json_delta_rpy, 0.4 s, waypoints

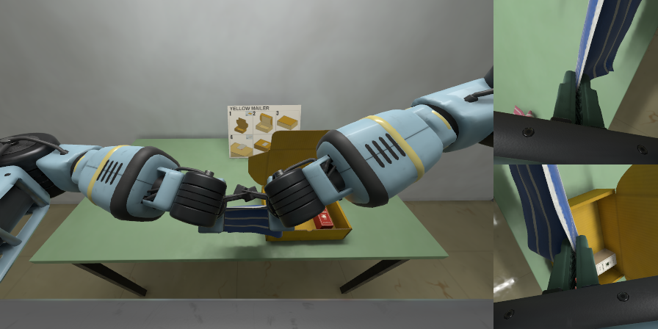R 370 -70 1052, 50 0 -86, 86 0 50, 4. L 367 74 1047, 49 0 -87, -87 0 -49, 3. Base. Head 0 42. Camera 110 1 1440, 74 0 -67, 0 -100 0

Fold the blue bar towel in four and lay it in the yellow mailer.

{"right": {"position": {"x": 0.4, "y": -1.1, "z": -0.3}, "rotation": {"roll": -0.1, "pitch": 0.0, "yaw": -0.2}, "grip": 0.05}, "left": {"position": {"x": 0.3, "y": 0.0, "z": 0.0}, "rotation": {"roll": 0.1, "pitch": 0.0, "yaw": 0.2}, "grip": 0.00}, "base": {"forward": -9.6, "left": -68.3, "turn_left": 0.5}}
